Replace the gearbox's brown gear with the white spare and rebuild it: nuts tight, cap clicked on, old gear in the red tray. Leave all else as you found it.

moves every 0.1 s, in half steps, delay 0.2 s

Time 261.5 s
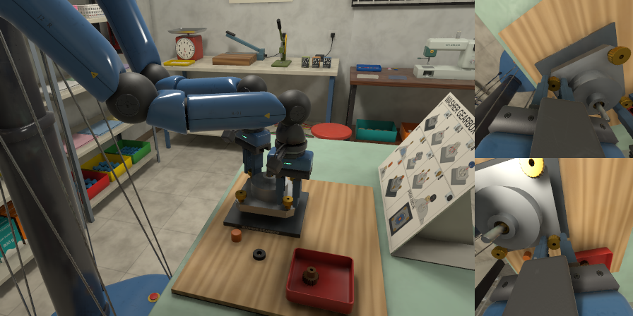C526 R527613413500600500590500457026e448544405 L507613450500600500548500412024e438556489

R498498500500610500500 L500500500500612500500
R498498500500612500500 L500500500500610500500
R498498500500612500500 L500500500500610500500
R498498500500610500500 L500500500500612500500
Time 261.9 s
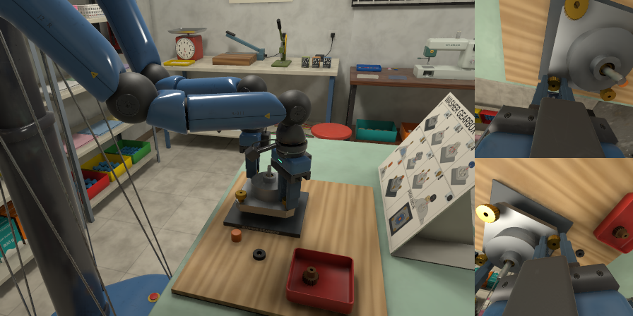C526 R527613413500600500527500404026e448544405 L507613450500600500465500406024e438556489

R498498500500612500500 L500500500500612500500
R498498500500612500500 L500500500500612500500
R498498500500612500500 L500500500500612500500
R498498500500612500500 L500500500500612500500
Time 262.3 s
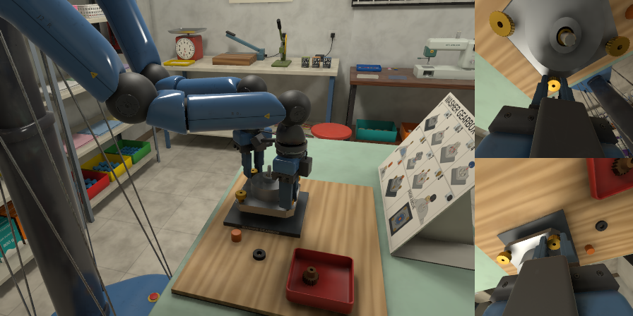C526 R527613413500600500445500417026e448544405 L507613450500600500406500465024e438556489

R498498500500610500500 L500500500500610500500
R498498500500610500500 L500500500500610500500
R498498500500612500500 L500500500500612500500
R498498500500612500500 L500500500500612500500
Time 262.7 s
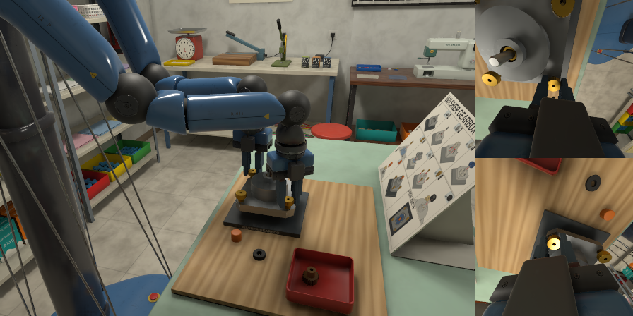C526 R527613413500600500401500487026e448545405 L507613450500600500412500548024e438556489

R498498500500612500500 L500500500500612500500
R498498500500612500500 L500500500500612500500
R500498500500602500510 L500500500500604500510
R500498500500562500506 L500500500500562500508
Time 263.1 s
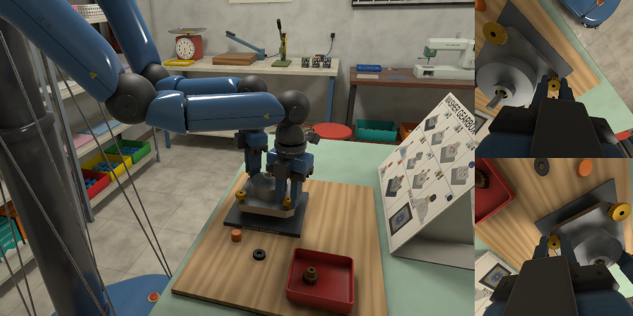C526 R527613413500600500426500567026e447545405 L507613450500600500479500598024e438556489

R500498500500522500500 L500500500500520500500
hold
hold
hold
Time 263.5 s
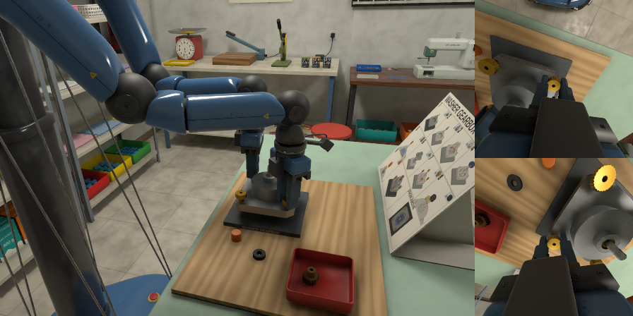C526 R527613413500600500457500590030e448545405 L507613450500600500518500598028e438555489

R498500500500492500500 L500500500500492500500
R498500500500452500500 L500498500500452500500
R500500500500410500500 L498498500500410500500
R500498502500392500500 L498500500500394500500
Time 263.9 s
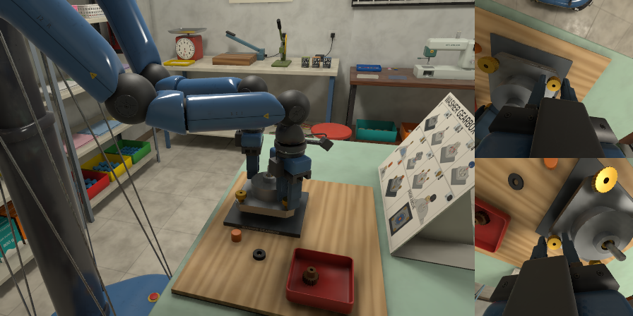C526 R527613413500600500450500587032e447545405 L508613450500600500510500600032e438555489

R500498500500390500500 L500500500500390500500
R500500500500390500500 L500500500500388500500
R500500500500388500500 L500500500500390500500
R498500500500388500500 L500500500500390500500
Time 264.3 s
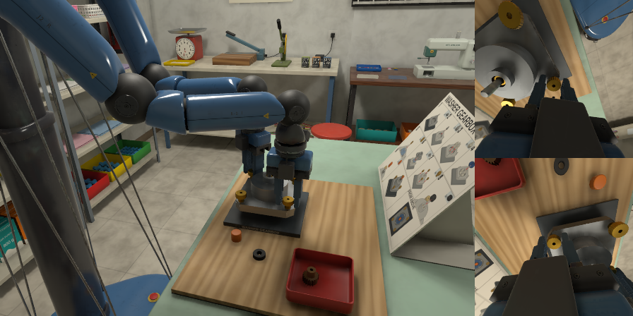C526 R527613413500600500403500523032e448545405 L508613450500600500434500575032e438555489

R498500500500390500500 L500498500500388500500
R500500500500390500500 L498498500500388500500
R500498500500388500500 L498500500500390500500
R500498500500388500500 L500500500500390500500
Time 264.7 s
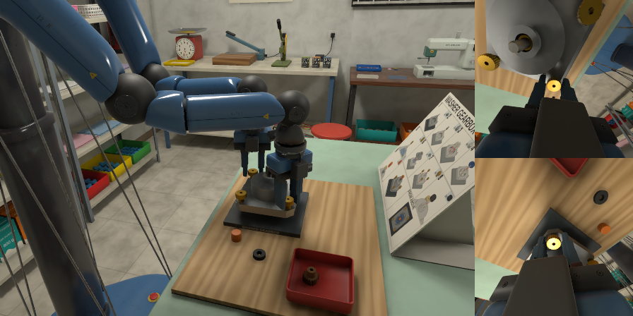C526 R527613413500600500419500441032e447545405 L508613450500600500400500499032e438556489

R500500500500390500500 L500498500500388500500
R500500500500390500500 L500498500500388500500
R498500500498388500500 L500500500500390500500
R498498500498388500500 L500500500500390500500
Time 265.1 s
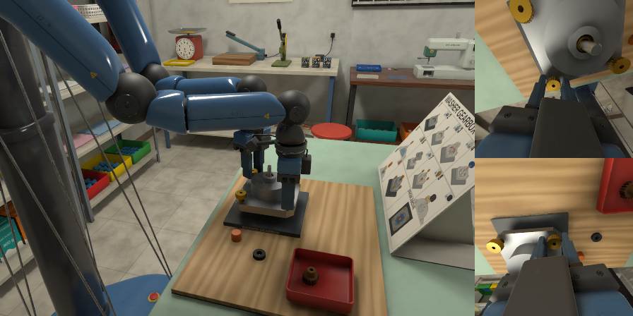C526 R527613413500600501491501400032e448545405 L507613450500600500435500424032e438556489

R500498500500390500500 L500500500498388500500
R500500500500390500500 L500500500498388500500
R500500500500388500500 L498500502500388500500
R500500500500388500500 L500498500500390500500
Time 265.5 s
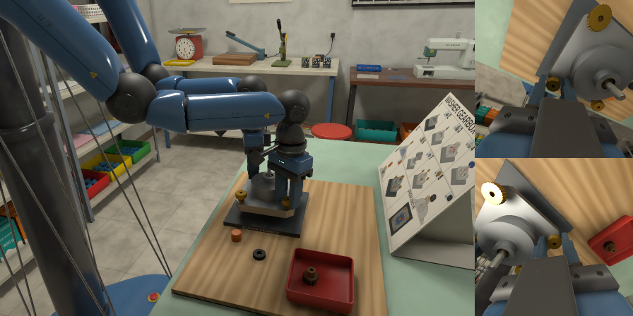C526 R527613413500600500570500428032e448545405 L508613450500600500515500401032e438556489

R500500500500390500500 L500498500500390500500
R498500500500390500500 L500500500500388500500
R498498500500396500468 L498500500500396500468
R500498500500436500500 L500498500500438500500
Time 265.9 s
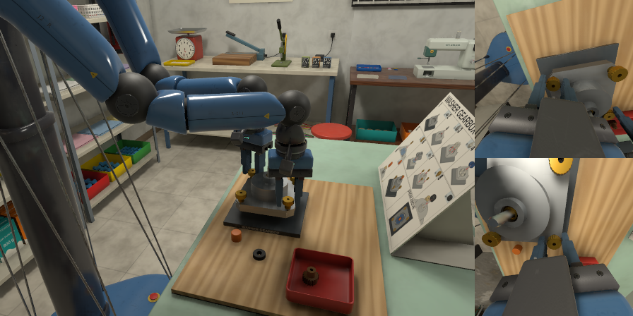C526 R527613413500600500600500506032e448544405 L508613450500600500584500446032e438556489

L500500500500480500500
R500500500500498500500
L500500500
hold
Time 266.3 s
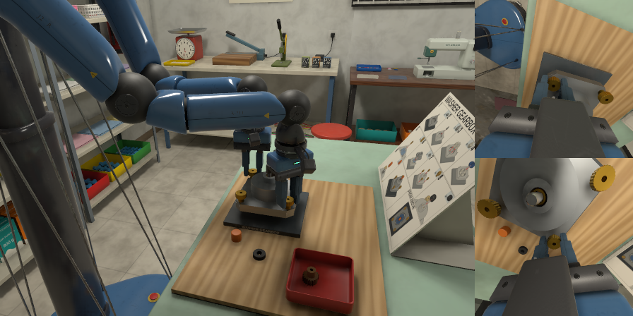C526 R527613413500600500590500543026e448544405 L507613450500600500598500482024e438555489

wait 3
R498500500500546500500 L500500500500548500500
R498500500500594500500 L500500500500596500500
R498500500500610500500 L500500500500610500500
R498500500500610500500 L500500500500612500500
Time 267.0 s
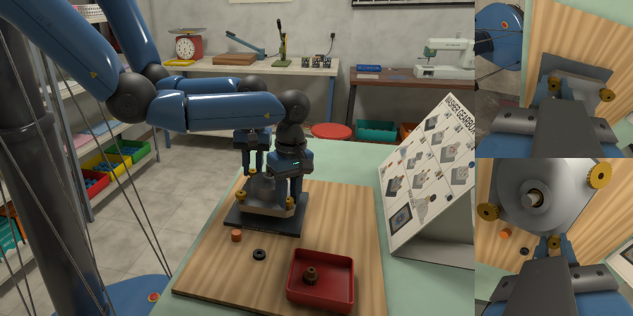C526 R527613413500600500595500530026e448545405 L507613450500600500595500468024e438555489

R498500500500610500500 L500500500500612500500
R498500500500610500500 L500500500500612500500
R498500500500610500500 L500500500500614500500
R498500500500610500500 L500500500500614500500
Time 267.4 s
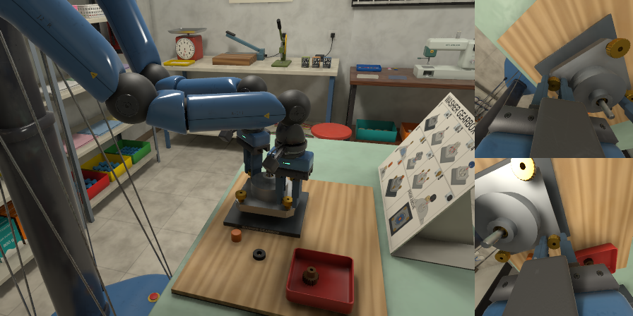C526 R527613413500600500586500449026e448545405 L507613450500600500538500407024e438556489

R498500500500610500500 L500500500500612500500
R498500500500610500500 L500500500500612500500
R498500500500610500500 L500500500500612500500
R498500500500610500500 L500500500500612500500
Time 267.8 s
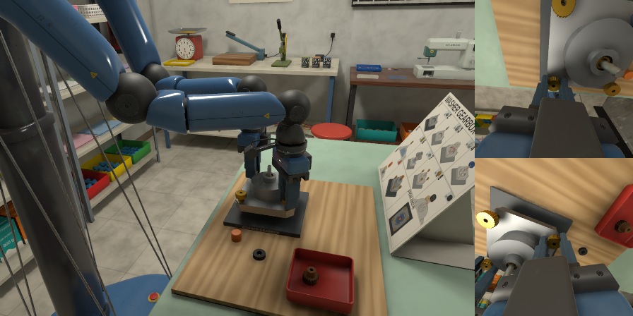C526 R527613413500600500518500402026e448544405 L507613450500600500453500412024e438556489

R498500500500610500500 L500500500500614500500
R498500500500610500500 L500500500500614500500
R498500500500610500500 L500500500500612500500
R498500500500610500500 L500500500500612500500
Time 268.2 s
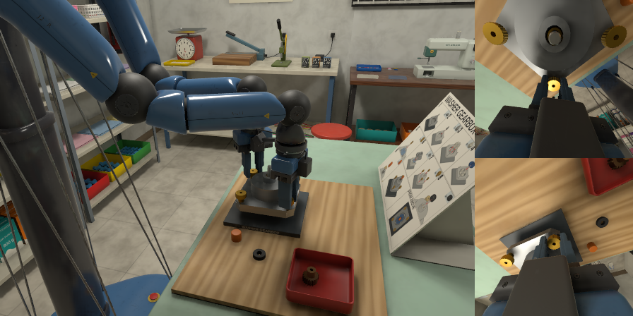C526 R527613413500600500438500421026e448544405 L507613450500600500402500479024e438556489

R498500500500610500500 L500500500500612500500
R498500500500612500500 L500500500500610500500
R498500500500610500500 L500500500500598500500
R498500500500608500500 L500500500500584500500
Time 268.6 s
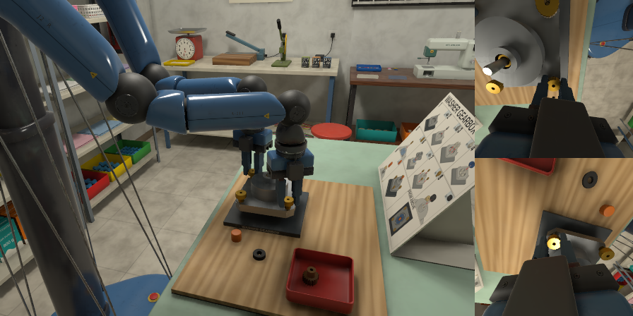C526 R527613413500600500400500494026e448545405 L507613450500600500420500561024e438556489

R498500500500596500500 L500500500500568500500
R500500500500584500500 L500500500500556500500
R500500502500570500500 L500500500500544500500
R500500502500556500500 L500500500500534500500
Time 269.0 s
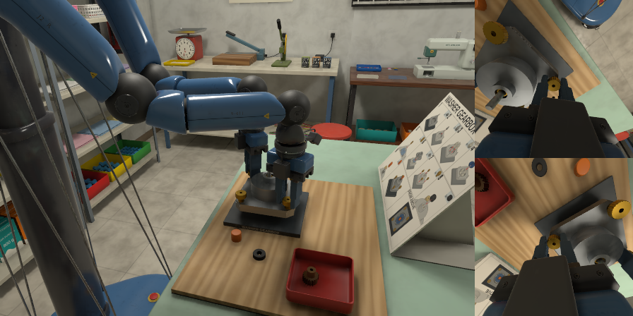C526 R527613413500600500426500567026e448545405 L507613450500600500472500596024e438556489

R500500500500540500500 L500500500500520500500
R500500500500530500500
R498500500500520500500
hold
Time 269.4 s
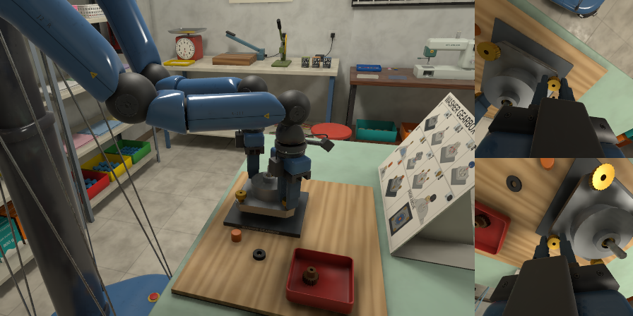C526 R527613413500600500461500592024e448544405 L508613450500600500495500600025e438555489

hold
hold
R500500500500502500510 L500500500500504500510
hold
hold
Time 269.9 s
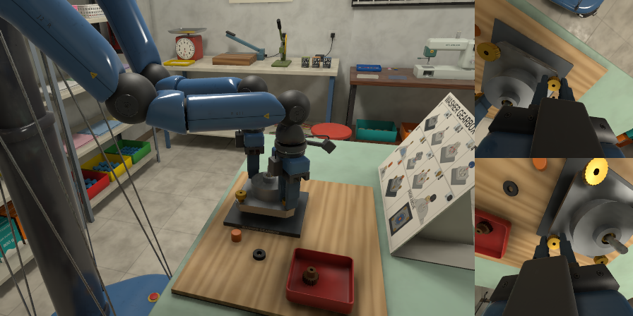C526 R527613413500600500468500595024e448545405 L508613450500600500495500600025e438555489

R500500500
hold
hold
hold
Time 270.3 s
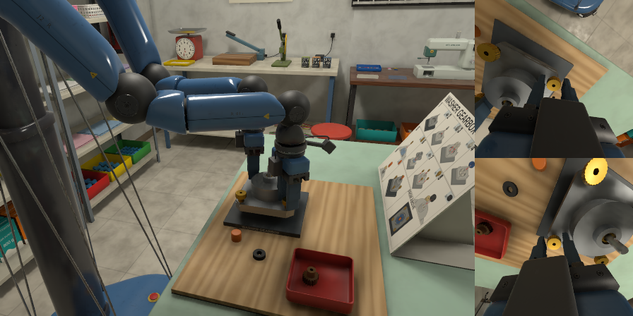C526 R527614413500600500468500595034e448545405 L508614450499600500496500600035e438555489

hold
R498490500 L498492500
R500482500500498500500 L498484500500496500500
R500476500500480500500 L500478500500478500500
R500472500500456500500 L500474500500454500500
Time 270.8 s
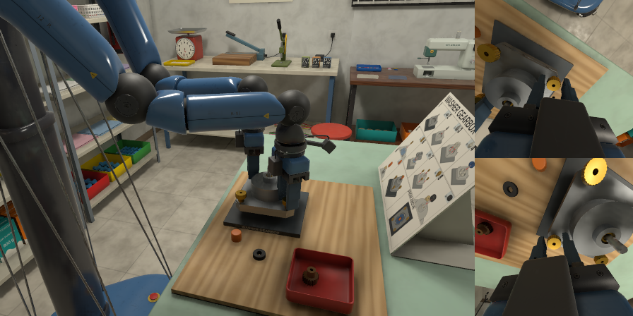C526 R527613413500600500468500595034e447545405 L508613450500600500497500600035e438555489

R500474500500428500500 L500472500500424500500
R498478500500408500510 L500474502500402500500
R495486494500402500500 L505478508500394500500
R489492485500400500500 L511482515500392500500
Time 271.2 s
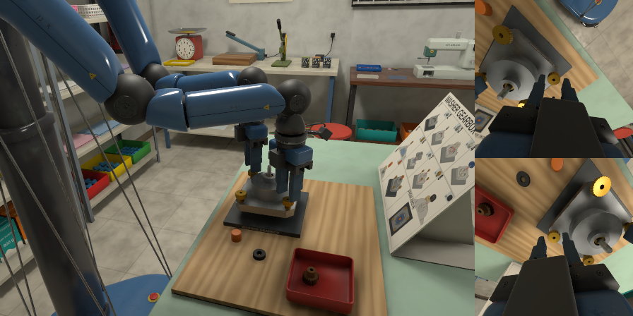C526 R527607413500600500439500579034e447545405 L507608450500600500462500593035e438555489

R482500474500398500500 L520484524500392500500
R475506466500398500500 L527488534500392500500
R470510461500400500500 L532490541500394500500
R468516457500400502500 L534492543500394500500
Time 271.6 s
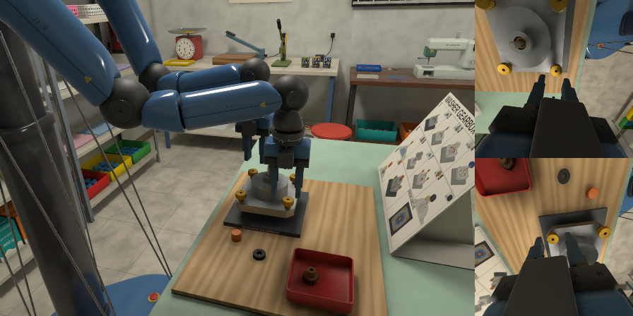C526 R524605410501600500401500515044e444547403 L510603453500600500406500535035e440555490

R468520457500398500500 L536492545500392500500
R468524455500398500500 L536494547500392500500
R466528455498400500500 L536496545500394500500
R468528457498402500500 L536496545500396500500
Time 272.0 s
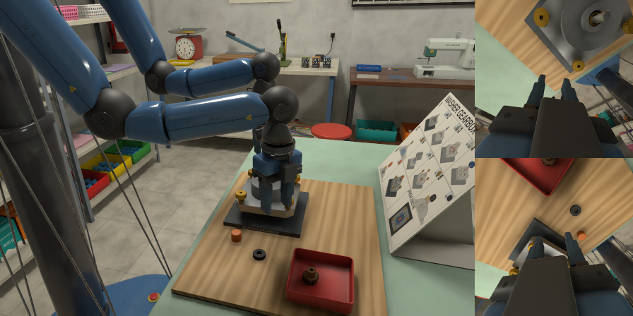C526 R518609401500600501419501441044e437551399 L518601462500600500411500455035e444554492

R472528460500420500500 L534496545500414500500
R477526470500444500500 L534496543500440500500
R484526479498470500500 L530498539500470500500
R491524487 L525496534500492500500
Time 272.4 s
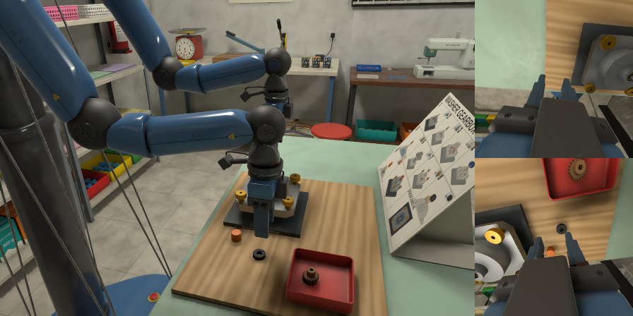C526 R511615391500600501477501403044e431554396 L526601473500600500466500406035e449552494

R495520494 L518498522
R498516498500500500500 L511498511
L505498506
hold
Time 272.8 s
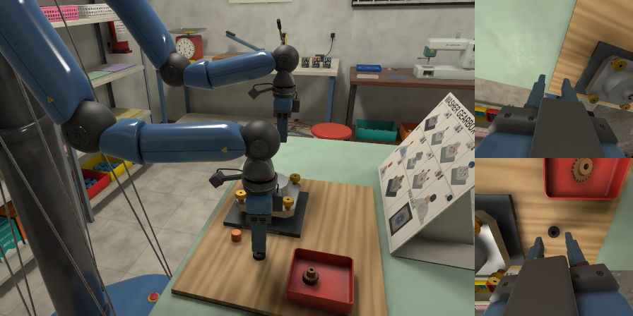C526 R508620388500600500490500400044e429555396 L531600480500600500480500402035e454550496

hold
R498500502
hold
hold
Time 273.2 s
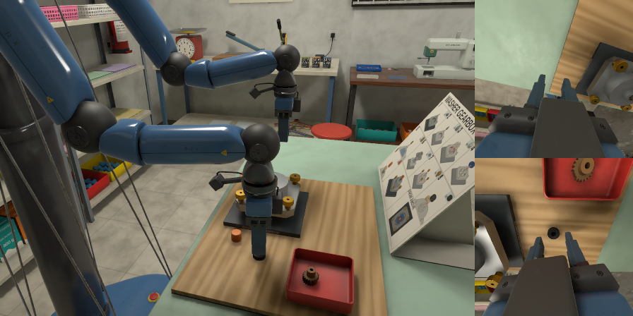C526 R508621388500600500490500400044e429555396 L532600481500600500479500402035e454549497

R500508500
R500518500
R500528500
R500536500500500500477
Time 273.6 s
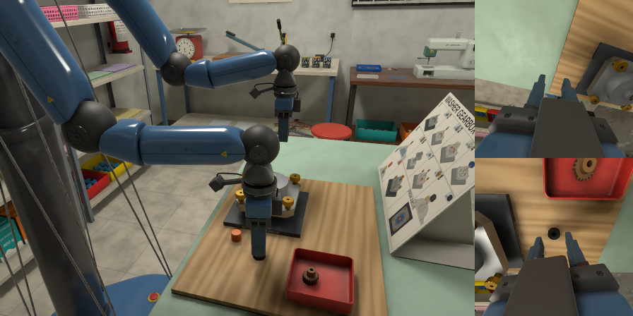C526 R508623388500600500490500400044e429555396 L532600481500600500479500402035e454549497

R500528500
R500512500
R500504500
hold
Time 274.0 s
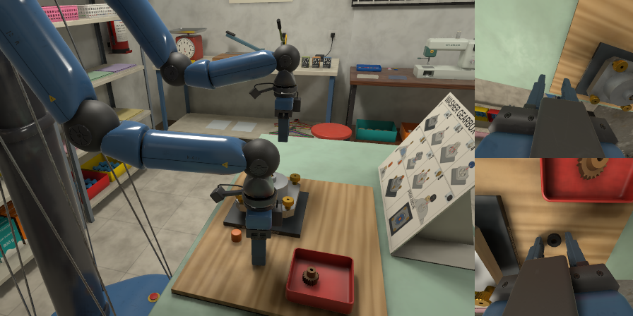C526 R508629388500600500490500400044e430555396 L532600481500600500479500402035e454549497

hold
hold
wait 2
R500486500
R500470502
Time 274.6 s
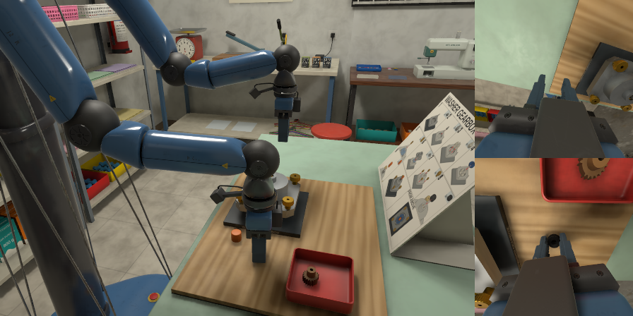C526 R508630388500600500490500400024e430555395 L532600481500600500479500402035e454549497

R501454514
R505440532
R511430553
R515424573
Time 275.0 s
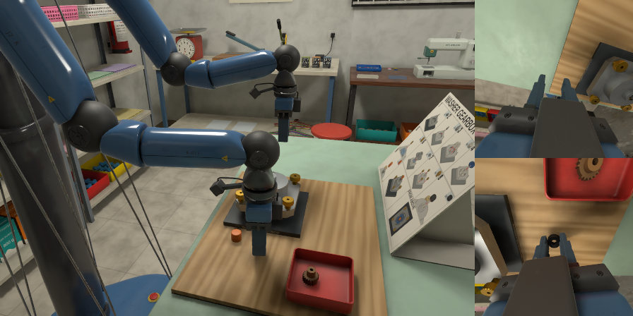C526 R509624389500600500490500400024e429555396 L532600481500600500479500402035e454549497

R518422587
R518424593
R519430597
R521436595
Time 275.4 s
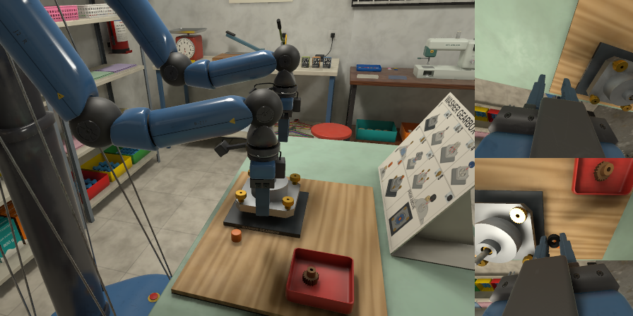C526 R512607404500600499490500400024e432554401 L532600481500600500479500402035e454549496

R517452581
R512468567
R508484545
R506498526
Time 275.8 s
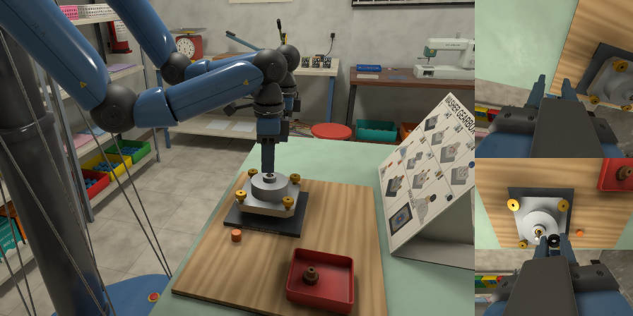C526 R516593424500600499490499400024e439550408 L532600481500600500479500402035e454549496

R503510512
R500514502
R498512500
R500510500
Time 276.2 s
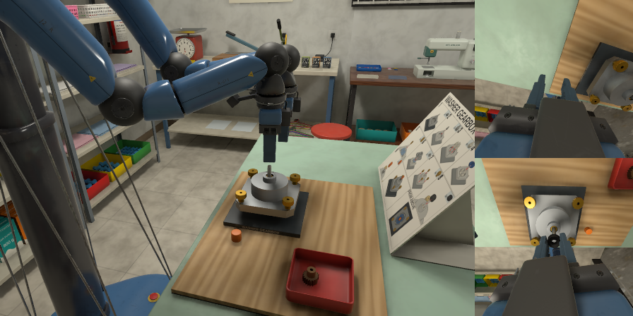C526 R517593431500600500490500400024e441548411 L532600481500600500479500402035e454549497

R500506500
hold
hold
hold
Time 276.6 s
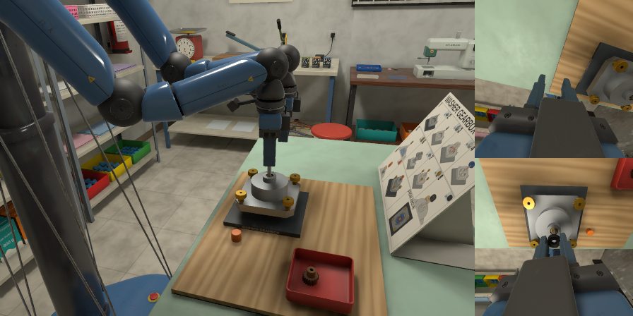C526 R517595431500600500490500400024e441548411 L532600481500600500479500402035e454549496

R500504500
R500508500
R500510500
R500510500
R500510498
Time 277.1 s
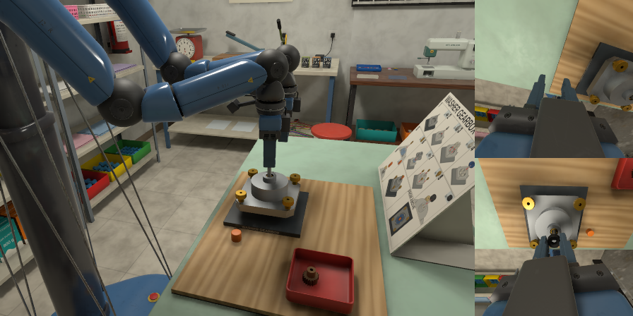C526 R517596431500600500490500400024e441548411 L532600481500600500479500402035e454549497

R500512500
R498516500
R500516500
R500514500
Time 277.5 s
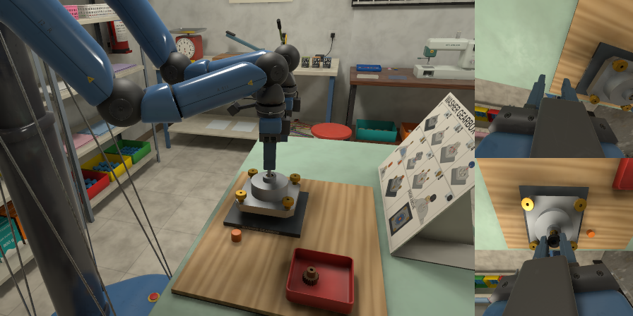C526 R517598431500600500490500400024e441548411 L532600481500600500479500402035e454549497

R500510500
R498508500
R498510500
R500510500
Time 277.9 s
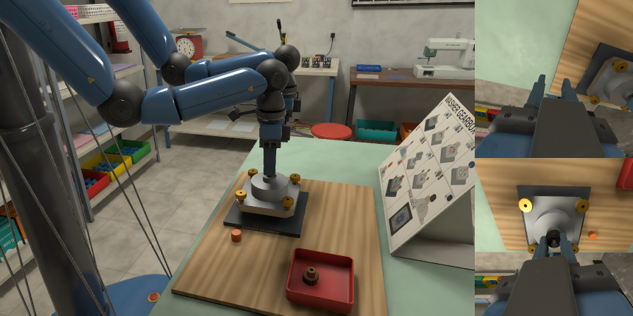C526 R517601431500600500490500400026e440549411 L532600481500600500479500402035e454549497

hold
hold
hold
R498500500
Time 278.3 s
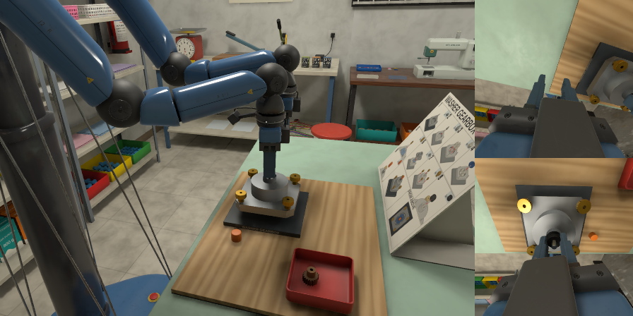C526 R517603431500600500490500400026e440549411 L532600481500600500479500402035e454549497

R498502500
R500504500500500500518
R500504500
hold
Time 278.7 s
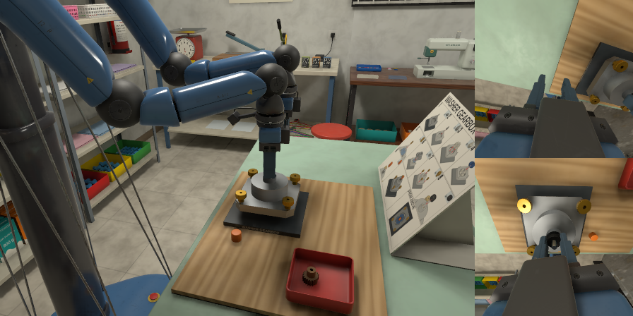C526 R517603431500600500490500400026e440549411 L532600481500600500479500402035e454549497

hold
hold
hold
hold
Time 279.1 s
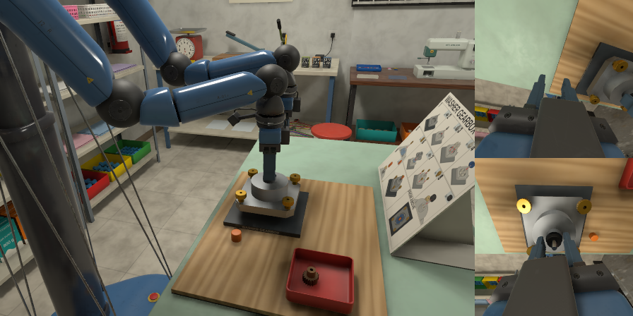C526 R517604431500600500490500400044e440549411 L532600481500600500479500402035e454549497

hold
R500486500
R500470500
R500460500
R498456498500500500497
